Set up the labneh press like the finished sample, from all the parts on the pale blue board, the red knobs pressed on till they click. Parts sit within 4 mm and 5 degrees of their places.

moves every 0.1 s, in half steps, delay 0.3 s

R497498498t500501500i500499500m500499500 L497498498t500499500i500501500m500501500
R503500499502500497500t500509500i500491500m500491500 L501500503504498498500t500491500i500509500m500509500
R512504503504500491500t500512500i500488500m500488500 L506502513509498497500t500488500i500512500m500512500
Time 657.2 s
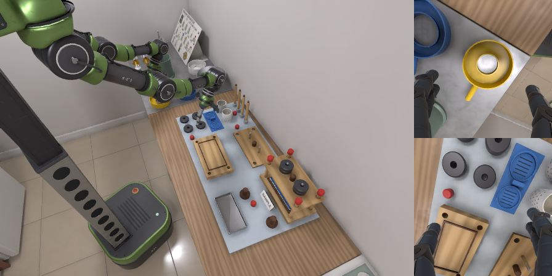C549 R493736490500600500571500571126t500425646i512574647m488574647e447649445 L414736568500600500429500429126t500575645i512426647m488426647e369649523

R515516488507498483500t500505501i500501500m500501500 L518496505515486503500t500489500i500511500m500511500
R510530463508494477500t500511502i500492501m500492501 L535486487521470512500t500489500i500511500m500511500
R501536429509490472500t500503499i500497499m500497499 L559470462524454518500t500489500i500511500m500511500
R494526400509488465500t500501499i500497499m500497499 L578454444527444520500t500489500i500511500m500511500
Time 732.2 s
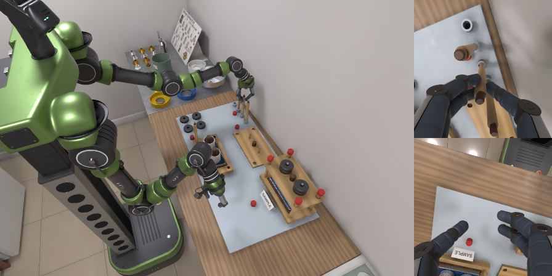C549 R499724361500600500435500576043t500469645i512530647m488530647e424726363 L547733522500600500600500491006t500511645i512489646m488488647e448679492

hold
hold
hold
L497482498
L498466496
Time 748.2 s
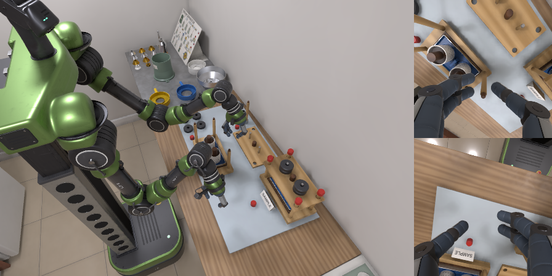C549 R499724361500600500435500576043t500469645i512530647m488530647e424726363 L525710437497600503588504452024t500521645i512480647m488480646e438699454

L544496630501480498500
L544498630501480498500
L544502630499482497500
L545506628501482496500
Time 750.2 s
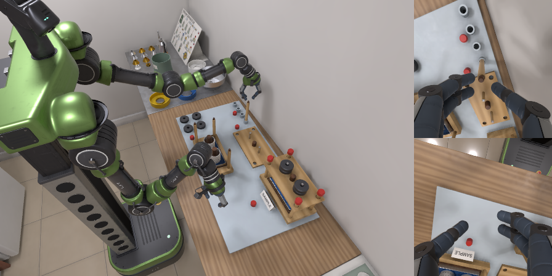C549 R499724361500600500435500576043t500469645i512530647m488530647e424726363 L552719509500600500600500491024t500521645i512480647m488480646e452677486

hold
L497514498t500497500i500503500m500503500
L497534498t500497499i500503499m500502499
L497554498t500497500i500503500m500503500
L497564501t500498500i500502500m500501500
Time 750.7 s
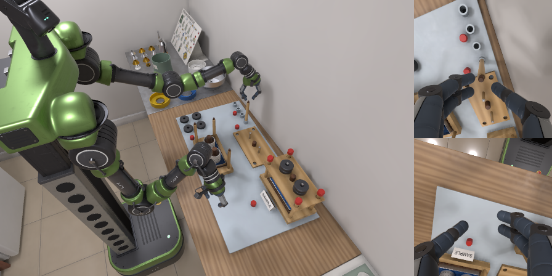C549 R499724361500600500435500576043t500469645i512530647m488530647e424726363 L552719509500600500600500491024t500521645i512480647m488480646e451677486

L497556501t500496499i500504499m500503500
L497542501t500499500i500501500m500501500
L497522501t500501500
Lt500502501i500499501
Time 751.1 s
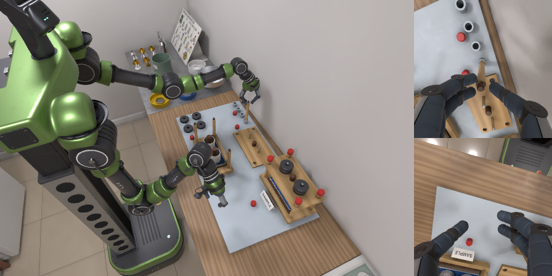C549 R499724361500600500435500576043t500469645i512530647m488530647e424726363 L552728509500600500600500491018t500518645i512483647m488482646e451678486

hold
Li500499500
hold
hold
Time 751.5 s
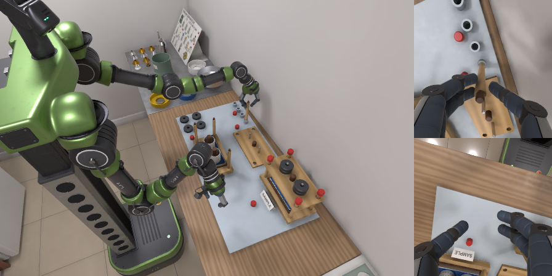C549 R499724361500600500435500576043t500469645i512530647m488530647e424726363 L552732509500600500600500491017t500517645i512484647m488484646e450679486

Lt500497501i500503500m500502501
hold
Lt500496500i500503500m500503500
Lt500495499i500504499m500504499
Lt500495499i500504499m500504499
Lt500495499i500504499m500504499
Lt500495499i500504499m500504499
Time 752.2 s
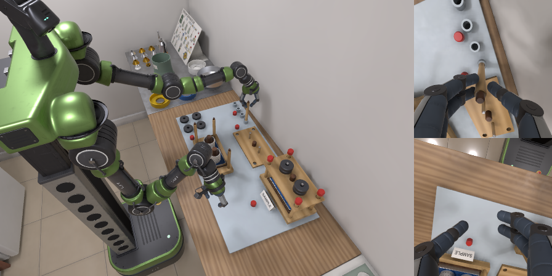C549 R499724361500600500435500576043t500469645i512530647m488530647e424726363 L552732509500600500600500491012t500515646i512486647m488486647e450679486

Lt500494498m500504499
Lt500494498
Lt500493497
Lt500493497
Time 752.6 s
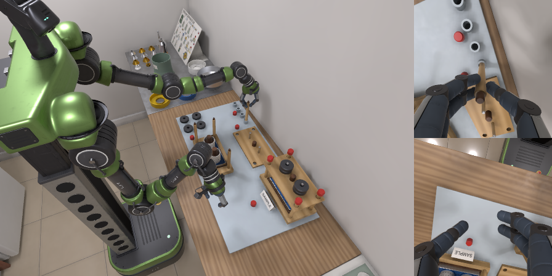C549 R499724361500600500435500576043t500469645i512530647m488530647e424726363 L552732509500600500600500491007t500512646i512488646m488488646e450679486

Lt500493497
hold
hold
L496482499
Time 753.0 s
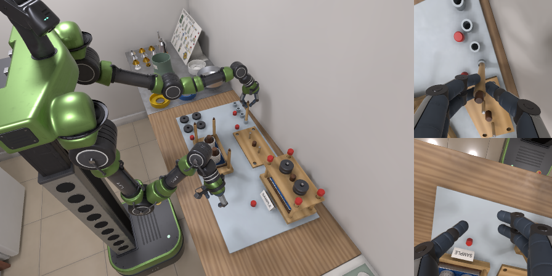C549 R499724361500600500435500576043t500469645i512530647m488530647e424726363 L552732509500600500600500491006t500511645i512488646m488487647e450679486

L497464498
L495444497500502500500
L492434487500506500500
L477428459498512499500
L460430426497518498500
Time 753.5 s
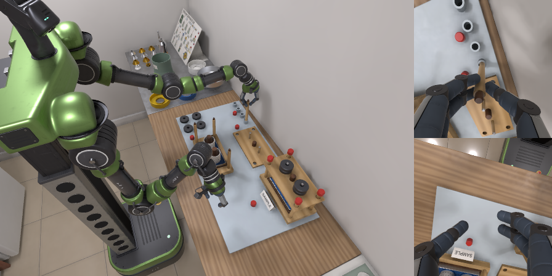C549 R499724361500600500435500576043t500469645i512530647m488530647e424726363 L551729509500600500600500491006t500511645i512488646m488487647e450679486

L446440397497522498500
L441448382496524499500
L438458376497522501500
L439464371497522501500
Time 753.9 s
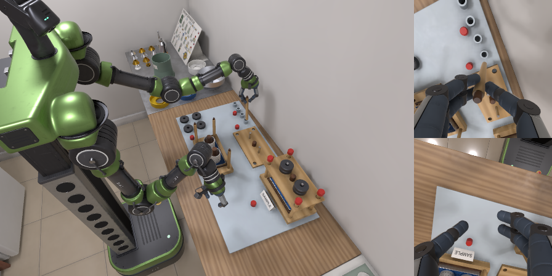C549 R499724361500600500435500576043t500469645i512530647m488530647e424726363 L549719503501600500599499485006t500510645i512487646m488487647e449682484

L437468370497522501500
L437470370497522501500
L437472370499524502500
L437474370499524502500
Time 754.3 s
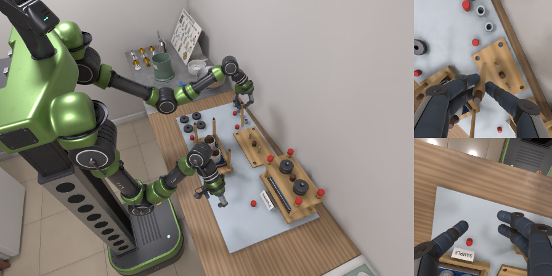C549 R499724361500600500435500576043t500469645i512530647m488530647e424726363 L538710480502600498596497471006t500510645i512487646m488487647e444692475

L434478371501524503500
L431480373502524501500
L427486375502524501500
L422490379502524501500
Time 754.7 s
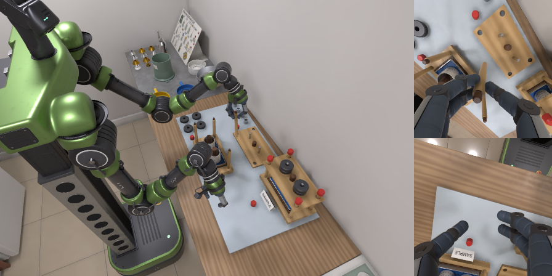C549 R499724361500600500435500576043t500469645i512530647m488530647e424726363 L528706458502600498591497458006t500510645i512487646m488487647e439698466

L417502383502524504500
L411514388504526505500
L407534398504526505500
L408552411505524503500
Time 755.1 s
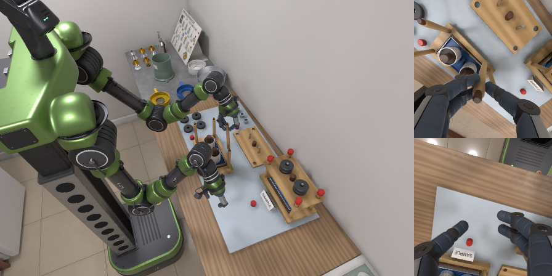C549 R499724361500600500435500576043t500469645i512530647m488530647e424726363 L516704436501600499584499445006t500510645i512487646m488487647e435702456

L420572433505520503500
L435584453502516504500
L457576474501512503500
L477558487501508503500
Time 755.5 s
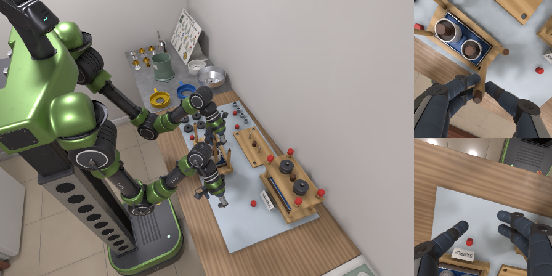C549 R499724361500600500435500576043t500469645i512530647m488530647e424726363 L501710419499600502575502434006t500510645i512487647m488487647e426708449

L491532496
hold
L497504501
hold
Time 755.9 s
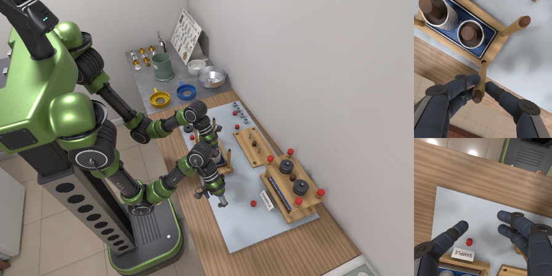C549 R499724361500600500435500576043t500469645i512530647m488530647e424726363 L494722414498600503570504429006t500510645i512487647m488487647e416714448

hold
hold
hold
hold
L498498503
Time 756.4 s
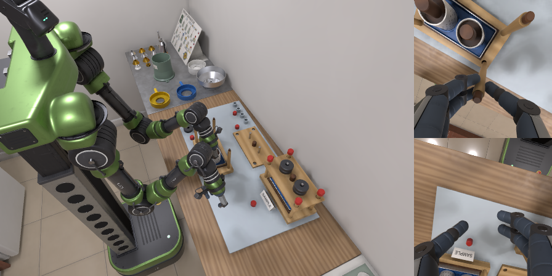C549 R499724361500600500435500576043t500469645i512530647m488530647e424726363 L494723414497600504570505429006t500510645i512487647m488487647e415715448

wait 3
L498500503
L498500506
L498502506
L497504505
L498510503
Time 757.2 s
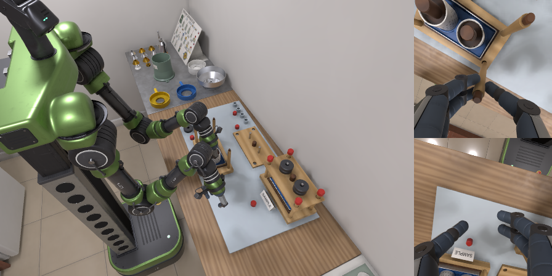C549 R499724361500600500435500576043t500469645i512530647m488530647e424726363 L494723415497600504570505429006t500510645i512487647m488487647e415715448

L497516501
L499522497503500499500
L500526493506500502500
L502526494
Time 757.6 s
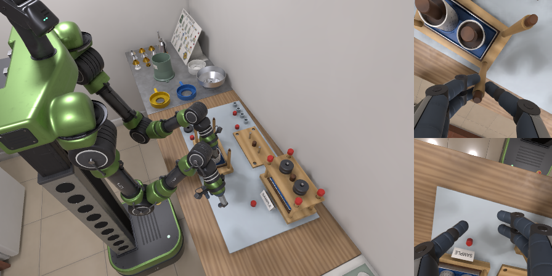C549 R499724361500600500435500576043t500469645i512530647m488530647e424726363 L494724415497600503570505429006t500510645i512487647m488487647e415715449

L499522497
L497514501
hold
hold
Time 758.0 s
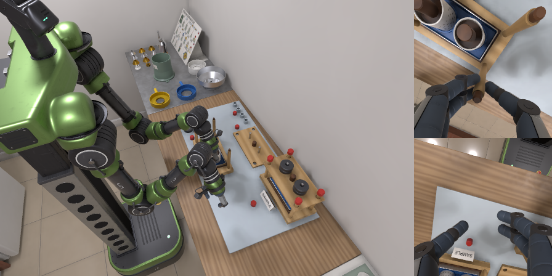C549 R499724361500600500435500576043t500469645i512530647m488530647e424726363 L495729415496600506570507429006t500510645i512487647m488487647e414715448

hold
Lt500498499i500502499m500502499
L497498501t500501500i500501500m500501500
Lt500502500i500499500m500498500
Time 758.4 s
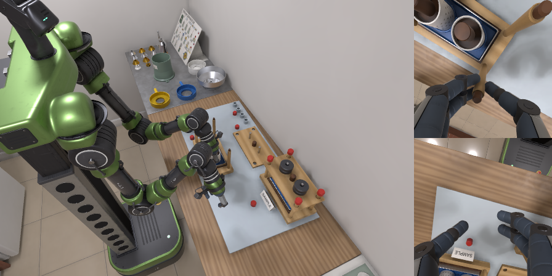C549 R499724361500600500435500576043t500469645i512530647m488530647e424726363 L494730415496600506570507429007t500511645i512487646m488487647e413716449

L497492501t500502500i500497500m500497500
L499474502t500503500i500495500m500495500
R499498504 L499452502t500509500i500491500m500492500
R508494517500496500500 L497428505t500517500i500485500m500485500
R523490534502490501500 L492414512499498497500t500523500i500479500m500479500
R547486560501482503500 L477426542498496499500t500524500i500477500m500477500
R567486580501474503500 L459446576498494499500t500517500i500484500m500484500
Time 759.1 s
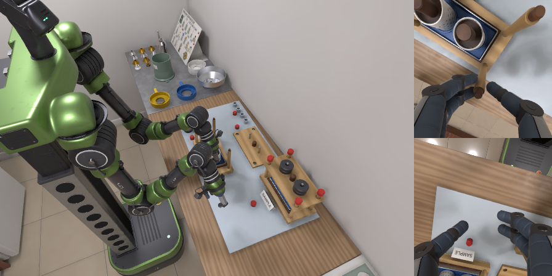C549 R499724361500600500435500576043t500469645i512530647m488530647e424726363 L495727415496600506570507429016t500515645i512482647m488482647e414715448

R582488594501468503500 L440474602498494499500
R584492601502462501500 L429494616498494499500
R582496604502460501500 L420510617498494499500
R578500607503460499500 L417518615498494499500
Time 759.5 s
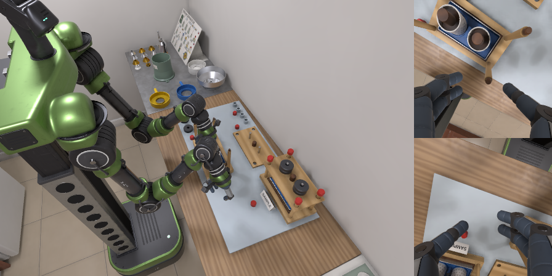C549 R505723367499600500430499571043t500469645i512530647m488530647e432724366 L493716418497600506571506430061t500539646i512461647m488461647e417714449

R573506611503460499500 L418526614500494500500
R568510614503460499500 L420530615500494500500
R561514619503460499500 L424536615500494500500
R557516621503460499500 L427538617498494499500
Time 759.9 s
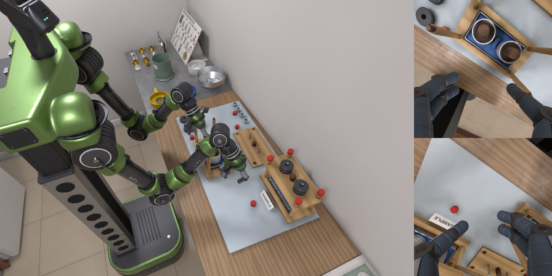C549 R521722386497600500414498552043t500469645i512530647m488530647e445720372 L480715440498600504574504433071t500545646i512456647m488456647e407720458

R551520622504460498500 L432542618
R551522622502460497500 L436546619500496500500
R548526623502462497500 L444550618500494500500
R548528623502462497500 L451552621
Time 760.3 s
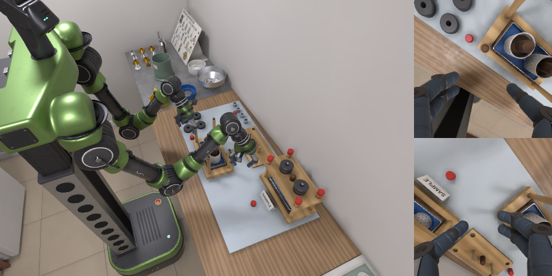C549 R532724406496600500405496530043t500469645i512530647m488530647e453716380 L467721459499600503576503435072t500545646i512456647m488456647e391724465

R547532622502464497500 L462554623500494500500
R548534620502464497500 L471558624498494499500
R547538617502464497500 L481562624
R549544614502464497500 L492566622501496498500
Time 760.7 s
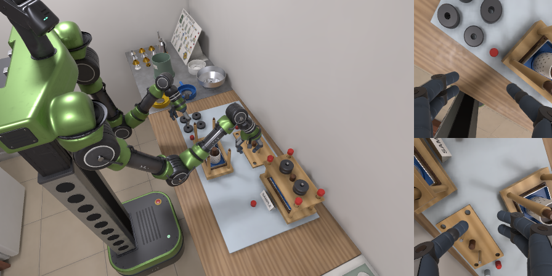C549 R541728427497600500400497508043t500469645i512530647m488530647e459710388 L457729480499600502578502437072t500545646i512456647m488456647e379726466

R551554608502464497500 L504570618501496498500
R549560597502466497500 L514572610501496498500
R536560572502472497500 L516566585501496498500
R524554544502478497500 L513556557
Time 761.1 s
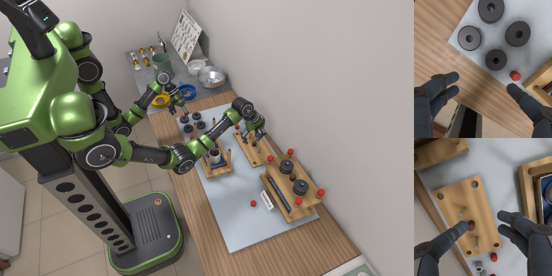C549 R549735448498600499401498487043t500469645i512530647m488530647e465702397 L454740501500600500580500440072t500545646i512456647m488456647e378726468

R511536519 L508534527
L502516508
hold
L498500499500498500500
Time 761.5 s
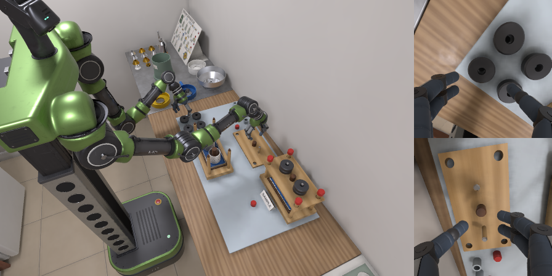C549 R556744461499600499404498471044t500469645i512530647m488530647e471693404 L456751516500600500581499441072t500545646i512456647m488456647e381725472

hold
hold
hold
hold
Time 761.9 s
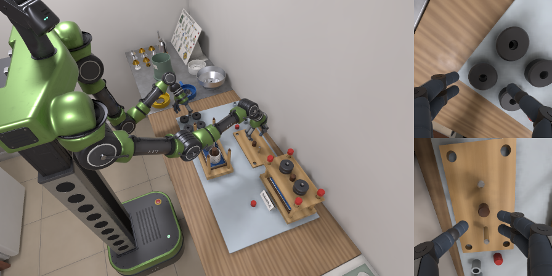C549 R557747463500600500406500467044t500469645i512530647m488530647e471692405 L456754518501600500581500442072t500545646i512456647m488456647e382725472

R498498496
R499498494 L499496494
hold
L501498496
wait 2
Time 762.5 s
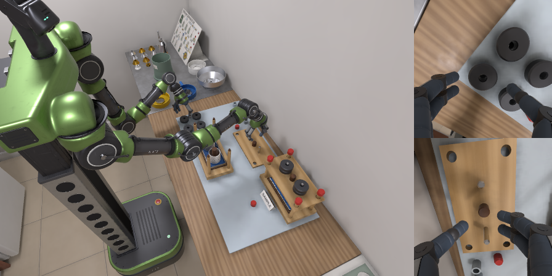C549 R557747463500600500406500467044t500469645i512530647m488530647e471692404 L456754519501600500582500442072t500545646i512456647m488456647e382725472

hold
R497520498t500504500i500494500m500495500
R497544498500498500500
R497562498t500504500m500495500
R499564497t500504500i500494500m500495500
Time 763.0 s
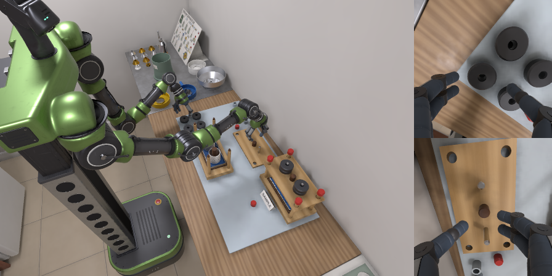C549 R557747462500600500406500467043t500469645i512529647m488530647e471692404 L457754518500600500582500442072t500545646i512456647m488456647e382725472

R499550497t500504500i500494500m500495500
R498536496t500504500i500494500m500495500
R497518498t500504500i500494500m500495500
Rt500504500i500494500m500495500
